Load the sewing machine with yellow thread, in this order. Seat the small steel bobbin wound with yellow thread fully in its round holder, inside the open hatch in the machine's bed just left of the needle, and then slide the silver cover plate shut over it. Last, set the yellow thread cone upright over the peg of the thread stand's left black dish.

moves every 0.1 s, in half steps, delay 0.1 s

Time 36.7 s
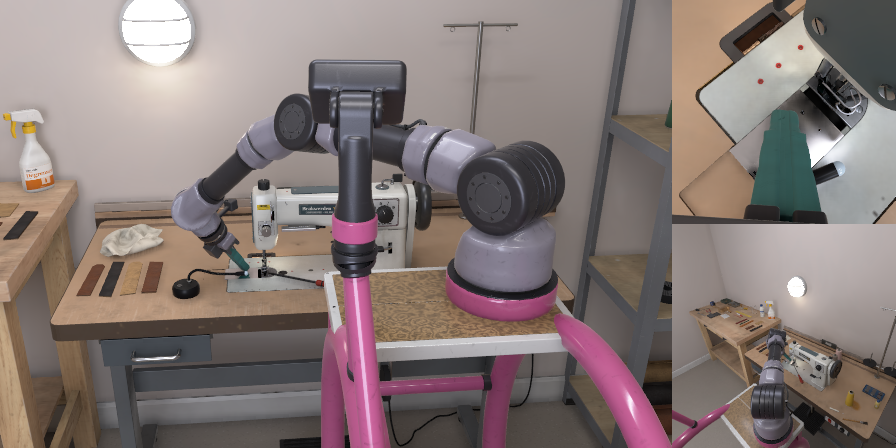C524 R445705649538582544575500434000e489593585

R518506501
hold
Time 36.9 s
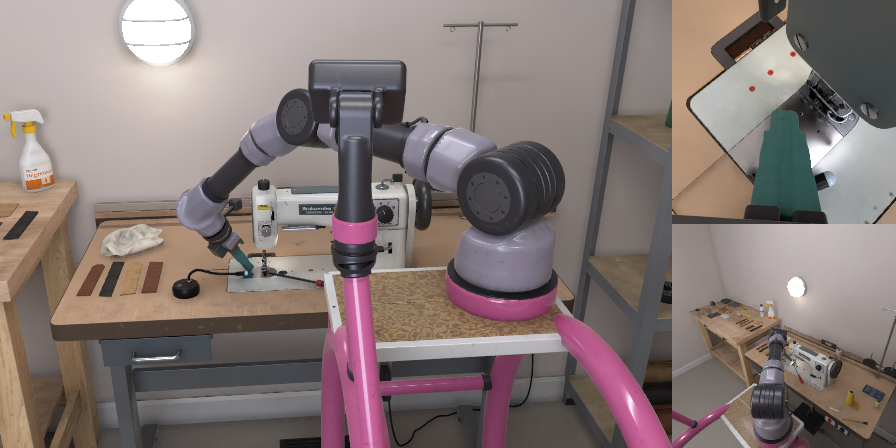C524 R447705649538582544575501434000e490592586

hold
hold
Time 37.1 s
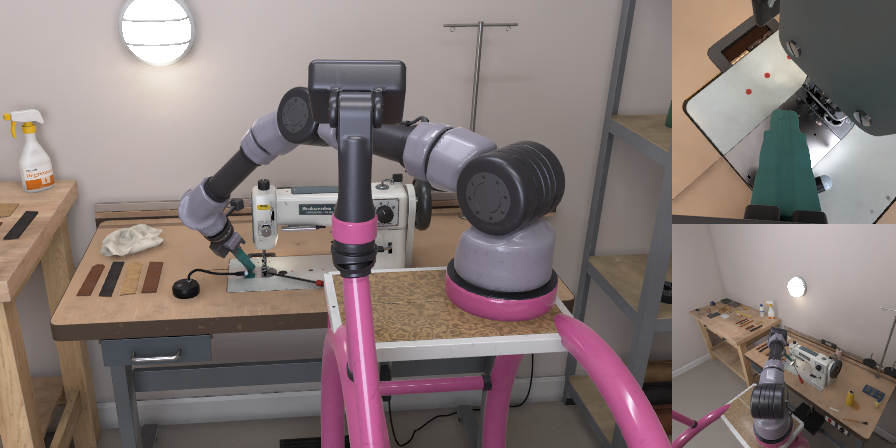C524 R448705649538582543575501434000e490591586

R506500498
R504494498
R498482496
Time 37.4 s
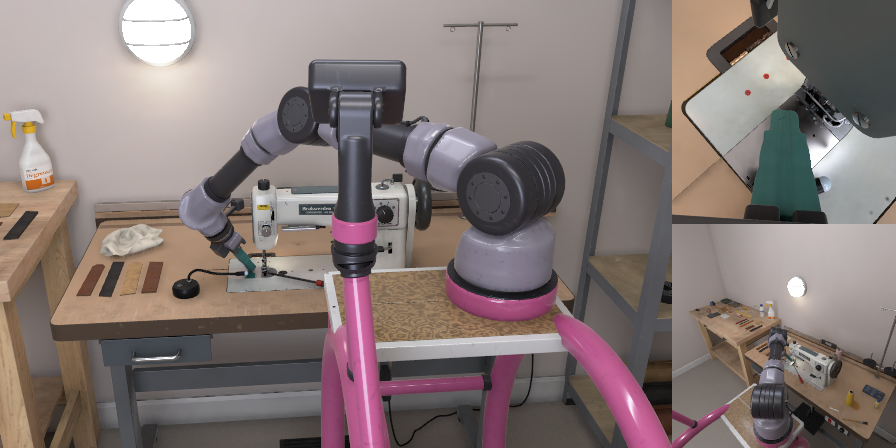C524 R448705649538582543575500434000e490591586

R491464493
R484450483
